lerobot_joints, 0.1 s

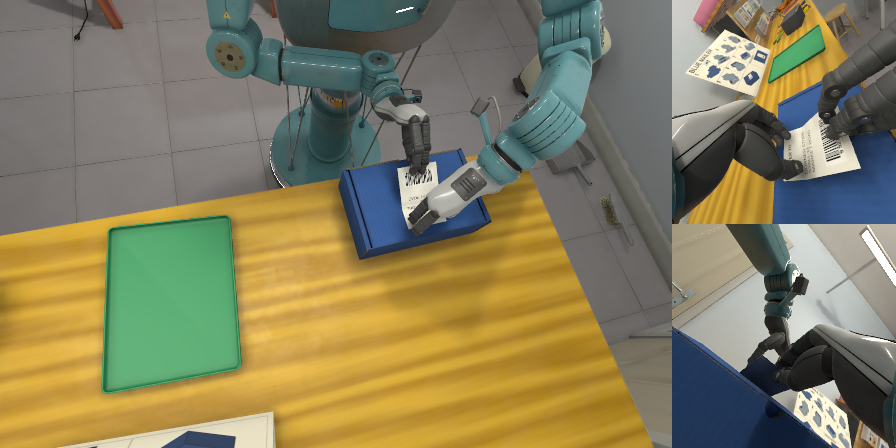R joints 20 13 -71 102 95 72 -91, 453 -3 931, 91 0 -42, 42 0 91, 0, tips 15 42 124, 21 54 125, 4 54 124. L joints 59 14 -53 82 58 -70 -14, 536 -1 911, 0 0 -100, -45 89 0, 37, tips 15 -20 125, 21 -72 125, 4 -73 125. Torso joints 317. Base. Camera 688 -273 1449, -28 18 -94, 22 97 12
{"right_j1.pos": 19.8, "right_j2.pos": 12.8, "right_j3.pos": -71.1, "right_j4.pos": 102.4, "right_j5.pos": 95.4, "right_j6.pos": 71.8, "right_j7.pos": -90.7, "right_grip.pos": 0, "right_thumb_x.pos": 15.0, "right_thumb_y.pos": 42.1, "right_thumb_z.pos": 124.0, "right_index_x.pos": 21.1, "right_index_y.pos": 53.7, "right_index_z.pos": 125.4, "right_middle_x.pos": 4.0, "right_middle_y.pos": 54.5, "right_middle_z.pos": 124.5, "left_j1.pos": 59.5, "left_j2.pos": 14.2, "left_j3.pos": -53.1, "left_j4.pos": 81.7, "left_j5.pos": 57.8, "left_j6.pos": -69.8, "left_j7.pos": -14.2, "left_grip.pos": 39, "left_thumb_x.pos": 15.3, "left_thumb_y.pos": -20.2, "left_thumb_z.pos": 124.7, "left_index_x.pos": 21.2, "left_index_y.pos": -71.9, "left_index_z.pos": 125.5, "left_middle_x.pos": 4.3, "left_middle_y.pos": -72.7, "left_middle_z.pos": 125.2, "t1.pos": 317.1, "forward.pos": 0.0, "left.pos": 0.0, "turn_left.pos": 0.0}

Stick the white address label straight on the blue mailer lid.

{"right_j1.pos": 20.0, "right_j2.pos": 12.9, "right_j3.pos": -70.8, "right_j4.pos": 102.9, "right_j5.pos": 95.9, "right_j6.pos": 71.5, "right_j7.pos": -91.2, "right_grip.pos": 0, "right_thumb_x.pos": 15.0, "right_thumb_y.pos": 40.1, "right_thumb_z.pos": 124.0, "right_index_x.pos": 21.1, "right_index_y.pos": 55.7, "right_index_z.pos": 125.4, "right_middle_x.pos": 4.3, "right_middle_y.pos": 56.0, "right_middle_z.pos": 124.3, "left_j1.pos": 58.9, "left_j2.pos": 14.3, "left_j3.pos": -53.3, "left_j4.pos": 81.3, "left_j5.pos": 57.7, "left_j6.pos": -69.2, "left_j7.pos": -14.6, "left_grip.pos": 39, "left_thumb_x.pos": 14.9, "left_thumb_y.pos": -21.2, "left_thumb_z.pos": 124.7, "left_index_x.pos": 21.7, "left_index_y.pos": -73.3, "left_index_z.pos": 125.9, "left_middle_x.pos": 4.3, "left_middle_y.pos": -73.3, "left_middle_z.pos": 125.3, "t1.pos": 316.7, "forward.pos": 0.0, "left.pos": 0.0, "turn_left.pos": 0.0}
